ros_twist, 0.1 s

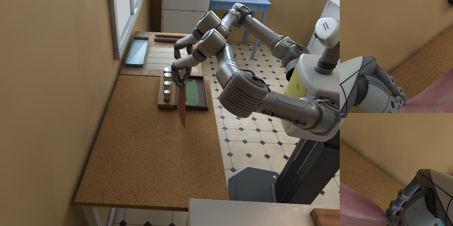R 643 -107 281, 0 0 -100, 99 15 0, 0, tips 16 37 133, 25 50 134, 7 50 135, -11 51 131. L 620 69 281, 0 0 -100, -99 -14 0, 0, tips 18 -49 132, 26 -54 136, 4 -48 134, -11 -50 131. Base. Camera 509 969 871, 12 -75 -65, -98 -20 5

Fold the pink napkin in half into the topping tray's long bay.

right_twist: {linear: {x: 0.043, y: -0.232, z: 0.000}, angular: {x: 0.00, y: 0.00, z: 0.00}}
right_gripper: {position: 0.000}
right_thumb: {thumb_x: 0.000, thumb_y: 0.000, thumb_z: 0.000}
right_index: {index_x: 0.000, index_y: 0.000, index_z: 0.000}
right_middle: {middle_x: 0.000, middle_y: 0.000, middle_z: 0.000}
right_ring: {ring_x: 0.000, ring_y: 0.000, ring_z: 0.000}
left_twist: {linear: {x: 0.027, y: -0.237, z: 0.002}, angular: {x: 0.05, y: 0.01, z: 0.04}}
left_gripper: {position: 0.000}
left_thumb: {thumb_x: 0.000, thumb_y: 0.000, thumb_z: 0.000}
left_index: {index_x: 0.000, index_y: 0.000, index_z: 0.000}
left_middle: {middle_x: 0.000, middle_y: 0.000, middle_z: 0.000}
left_ring: {ring_x: 0.000, ring_y: 0.000, ring_z: 0.000}
cmd_vel: {linear: {x: 0.000, y: 0.000}, angular: {z: 0.00}}
